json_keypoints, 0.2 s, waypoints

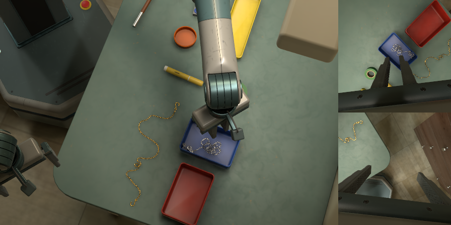R 688 -223 216, 0 0 -100, 0 -100 0, 128. L 813 235 162, 4 0 -100, 0 -100 0, 26. Camera 1112 -48 1537, -28 14 -95, 52 86 -3
{"right": {"points": [687.8, -223.3, 336.1, 687.6, -149.3, 216.1, 687.5, -297.3, 216.1]}, "left": {"points": [807.6, 235.3, 282.2, 812.5, 212.2, 162.3, 812.7, 257.9, 162.2]}}

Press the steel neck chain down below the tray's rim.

{"done": true}
